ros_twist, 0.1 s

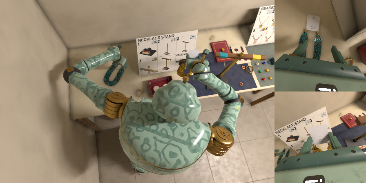R 487 -53 1174, 76 20 -61, 24 -97 -1, 55. L 425 392 920, 21 -8 -97, -19 -98 3, 79. Base. Camera -132 70 2109, 31 11 -94, 34 -94 0

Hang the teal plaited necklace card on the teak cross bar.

right_twist: {linear: {x: 0.000, y: 0.000, z: 0.000}, angular: {x: 0.00, y: 0.00, z: 0.00}}
right_gripper: {position: 0.045}
left_twist: {linear: {x: 0.156, y: 0.079, z: -0.068}, angular: {x: 0.18, y: 0.57, z: 0.25}}
left_gripper: {position: 0.079}
cmd_vel: {linear: {x: 0.000, y: 0.000}, angular: {z: 0.00}}
